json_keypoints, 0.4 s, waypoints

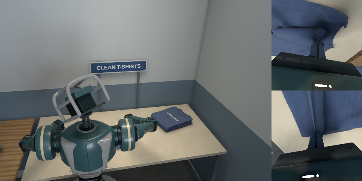R 508 -310 844, -9 0 -100, 100 -2 -9, 3. L 579 232 861, 32 -1 -95, 21 98 6, 3. Base. Camera -872 -56 2045, 87 -19 -46, -19 -98 3
{"right": {"points": [518.5, -310.6, 963.8, 496.6, -309.8, 845.3, 519.6, -310.3, 843.3]}, "left": {"points": [540.5, 233.0, 974.1, 581.8, 243.0, 861.3, 577.0, 220.2, 859.9]}, "base": [0.0, 0.0, 0.000]}

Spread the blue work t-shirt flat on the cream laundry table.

{"right": {"points": [492.0, -309.9, 983.7, 472.7, -308.4, 864.7, 495.7, -309.4, 863.2]}, "left": {"points": [510.6, 234.8, 1009.3, 545.9, 245.5, 894.4, 541.9, 220.8, 893.6]}, "base": [0.0, -0.1, 0.000]}
